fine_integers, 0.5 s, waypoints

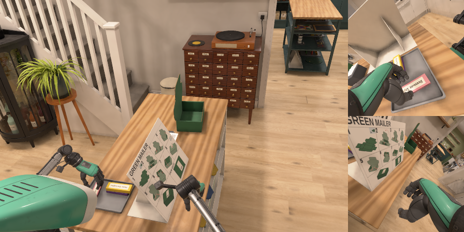R 440 -278 999, -1 1 -100, 100 9 -1, 41, tips 15 19 124, 21 75 126, 4 74 125, -13 76 122, -27 77 110. L 550 233 856, -8 -1 -100, -15 99 0, 33, tips 15 -23 124, 21 -71 125, 4 -71 125, -12 -72 122, -28 -74 110. Base. Camera -279 -476 1884, 80 26 -55, 27 -96 -6
43988,-27815,99910,-21176,-23083,-2,4069,1521,1892,12407,2075,7485,12568,413,7437,12529,-1297,7552,12189,-2708,7737,10960,54970,23281,85562,2275,-30474,98,3331,1514,-2303,12399,2125,-7123,12518,404,-7144,12527,-1217,-7164,12200,-2755,-7408,10966,0,0,0

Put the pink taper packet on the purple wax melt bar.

43987,-27793,99893,-21176,-23084,3,4147,1536,1902,12383,2071,7467,12566,412,7399,12554,-1298,7535,12186,-2715,7731,10963,54782,23543,84605,2408,-30454,103,4350,1530,-1780,12402,2123,-7590,12527,406,-7656,12534,-1215,-7729,12202,-2755,-7851,10949,8,11,-2
